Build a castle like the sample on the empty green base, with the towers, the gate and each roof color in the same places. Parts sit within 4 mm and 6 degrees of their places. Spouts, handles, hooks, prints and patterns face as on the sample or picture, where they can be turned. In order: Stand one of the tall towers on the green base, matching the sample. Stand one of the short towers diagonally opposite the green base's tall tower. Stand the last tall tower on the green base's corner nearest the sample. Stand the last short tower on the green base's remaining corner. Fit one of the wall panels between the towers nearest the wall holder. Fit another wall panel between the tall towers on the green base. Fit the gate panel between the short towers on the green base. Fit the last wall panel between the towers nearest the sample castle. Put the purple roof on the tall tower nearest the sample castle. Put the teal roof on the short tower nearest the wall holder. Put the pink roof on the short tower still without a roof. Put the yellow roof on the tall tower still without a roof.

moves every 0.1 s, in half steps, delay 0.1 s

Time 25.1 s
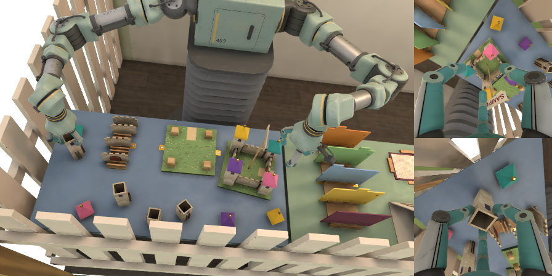C560 R410751381500600500586500552041t500473647i526514647m474514647e409698452 L593710357500600500457500410068t500542647i536479647m464479647e650664396

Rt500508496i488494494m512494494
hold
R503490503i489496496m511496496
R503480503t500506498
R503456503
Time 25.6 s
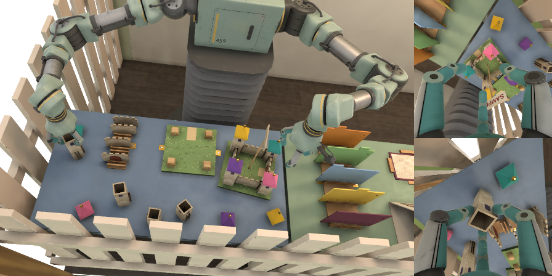C560 R410751381500600500586500552040t500473645i525513646m475513646e409699452 L593710357500600500457500410068t500542647i536479647m464479647e650664395

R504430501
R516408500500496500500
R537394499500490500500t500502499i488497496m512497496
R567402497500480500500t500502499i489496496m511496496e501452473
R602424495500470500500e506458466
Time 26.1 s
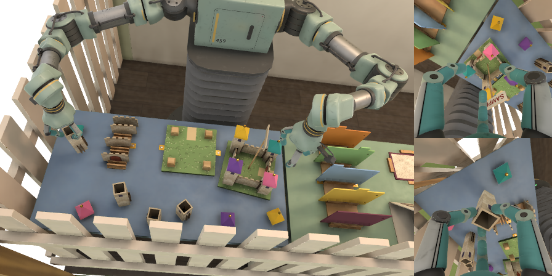C560 R413737381500600500584500554035t500479644i525511645m475512645e409693451 L593710357500600500457500410068t500542647i536479647m464479647e650664396

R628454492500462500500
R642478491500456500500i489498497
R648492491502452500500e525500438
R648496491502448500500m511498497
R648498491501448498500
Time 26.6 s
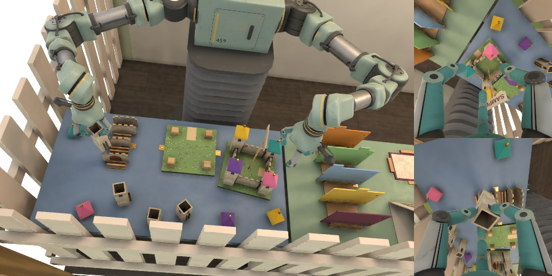C560 R438730379499600500566500575034t500479643i525510645m475511645e411688443 L593710357500600500457500410068t500542647i536479647m464479647e650664396

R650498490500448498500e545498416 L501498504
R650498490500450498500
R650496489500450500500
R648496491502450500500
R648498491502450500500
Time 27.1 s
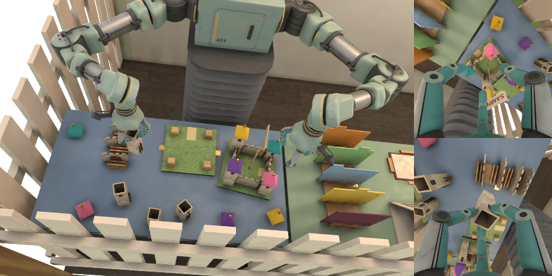C560 R468730377499600501536500593034t500479643i525510645m475511645e419688427 L593710357500600500457500410068t500542647i536479647m464479647e650664395

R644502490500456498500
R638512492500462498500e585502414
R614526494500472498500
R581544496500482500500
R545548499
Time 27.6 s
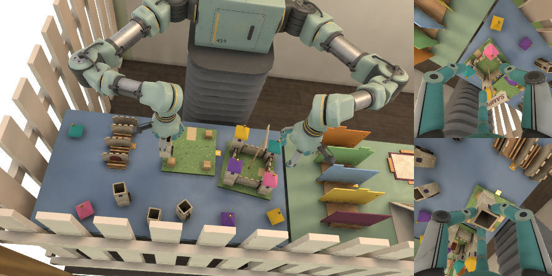C560 R495732374499600501508499600034t500479643i525510645m475511645e435688409 L593710357500600500457500410068t500542647i536479647m464479647e650664396

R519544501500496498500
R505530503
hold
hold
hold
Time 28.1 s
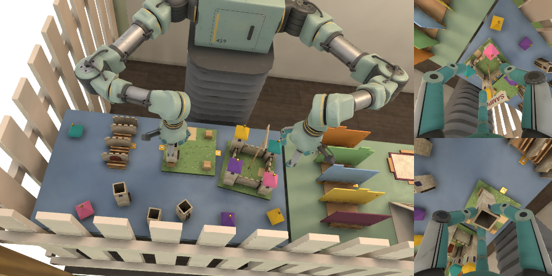C560 R499740374500600501506499600034t500479643i525510645m475511645e439693407 L593710357500600500457500410068t500542647i536479647m464479647e650664396

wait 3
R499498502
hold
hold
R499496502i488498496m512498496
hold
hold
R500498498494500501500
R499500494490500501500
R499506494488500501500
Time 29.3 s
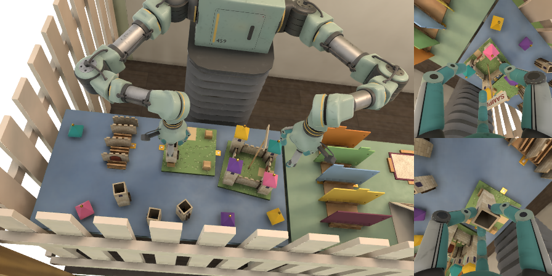C560 R499740374500600500506500600034t500479643i525510645m475511645e438693407 L593710357500600500457500410068t500542647i536479647m464479647e650664396

R498510499
R498516500
R499522502
R500524502
R500524502
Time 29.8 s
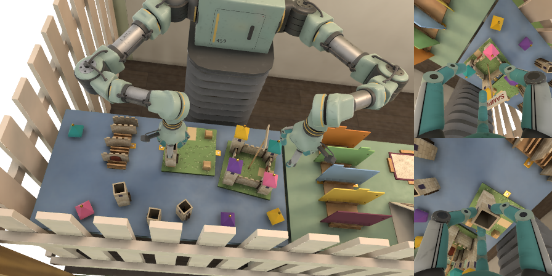C560 R498743373500600495506505600034t500479643i525510645m475511645e437695408 L593710357500600500457500410068t500542647i536479647m464479647e650664396

R500520502
R501516504i488499496
hold
R500502502
hold
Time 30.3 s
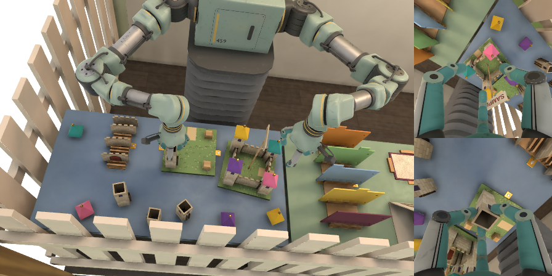C560 R498747373500600495506505600034t500479643i525511645m475511645e437698409 L593710357500600500457500410068t500542647i536479647m464479647e650664396

hold
Rt500501500i494499498m506499498
R500496502t500499500i500500501m501500500
Rt500498500i501501500m499501500
Rt500497500i502501500m498501500
Rt500496500i503502499m497502500
R500496502t500492501i505504500m495504500
R500488502t500491502i504505501m496505501
R500476502t500492502
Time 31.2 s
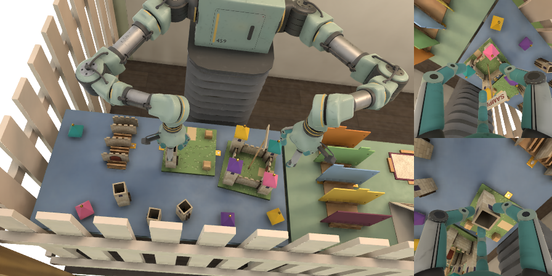C560 R498747373500600495506505600042t500475644i528512645m472512646e438698409 L593710357500600500457500410068t500542647i536479647m464479647e650664396

R500458498t500495502i501503501m499503501
R497446488t500497501
R490452461500502500500t500498501
R485466432498502500500t500497500i501502500m499501500
R479488402496504501500
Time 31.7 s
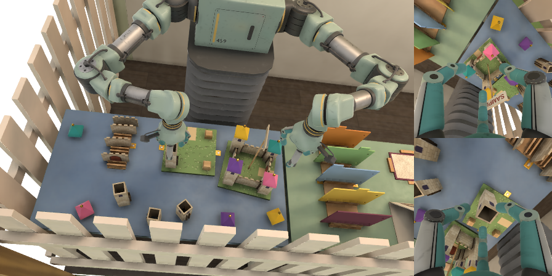C560 R498740371500600495506505600055t500465646i531517647m469518647e438693408 L593710357500600500457500410068t500542647i536479647m464479647e650664396

R474502383494504500500i501501500m499501500
R472514373494506500500
R471520371494506500500
R471524371492506502500e564510461
R474526373492506502500
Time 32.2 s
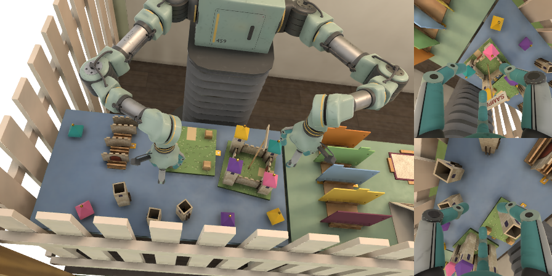C560 R493740348500600493509507599059t500462646i532519647m468519647e444690402 L593710357500600500457500410068t500542647i536479647m464479647e650664396

R473530379492506502500
R476532390492506500500
R480534414
R487536439
R492534467
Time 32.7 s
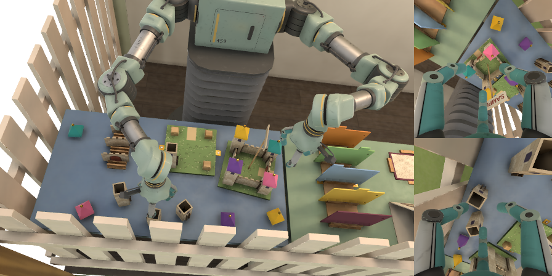C560 R488746324499599489513511599059t500462646i532519647m468519647e458691395 L593710357500600500457500410068t500542647i536479647m464479647e650664396

R497528486
R499516496
hold
hold
hold
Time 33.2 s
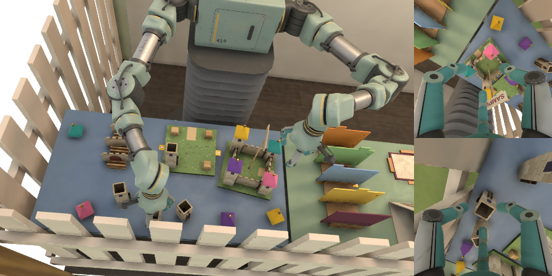C560 R487752319499599488514512598059t500462646i532519647m468519647e463694393 L593710357500600500457500410068t500542647i536479647m464479647e650664396

Rt500500501
hold
R501504504
R501514506500500502500
R501528506
R501544506
R501548504500498502500t500500499e520518497
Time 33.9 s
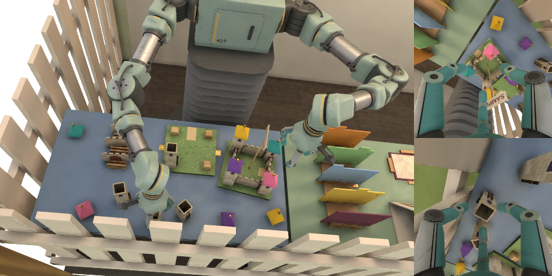C560 R487754319499599488514512598059t500462647i532519647m468519647e463695393 L593710357500600500457500410068t500542647i536479647m464479647e650664396

R501542504
R501526504t500510500i493496500m508496500
R503516503t500512500i490494500m511494500
Rt500512500i489494500m511494500
Rt500501499i498499499m502499499
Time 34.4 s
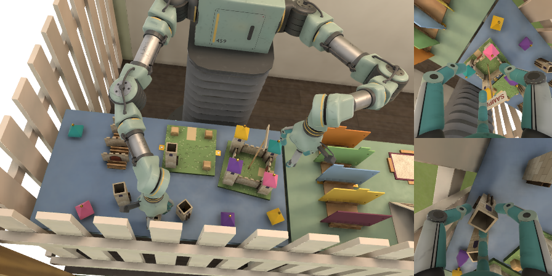C560 R487762319498599488513513598045t500470647i527516647m473516647e464698394 L593710357500600500457500410068t500542647i536479647m464479647e650664396

R499500504t500501499i495498498m504498498
Rt500505497i491495496m508496496
Rt500507498i489494496m510494496
Rt500506498m510495496
R499492504
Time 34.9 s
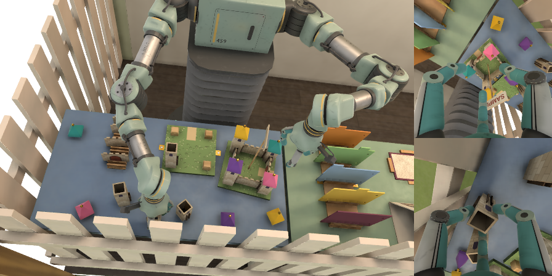C560 R487762319498599488513512598039t500474646i526513646m475513646e465698393 L593710357500600500457500410068t500542647i536479647m464479647e650664396

R499480504i490496497m510496497
R499460504
R500432502
R504406507
R512380514
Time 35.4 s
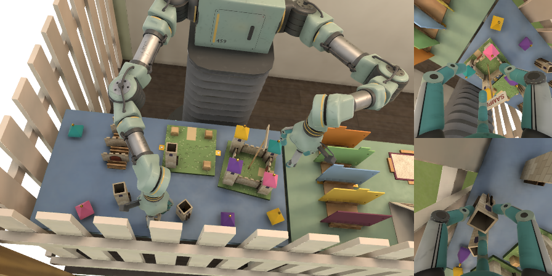C560 R487756319498599488513512598039t500474646i526514646m475513646e464696393 L593710357500600500457500410068t500542647i536479647m464479647e650664396

R525372527
R544376542502498500500
R567400561
R584430580
R598462593500498500500e498500500
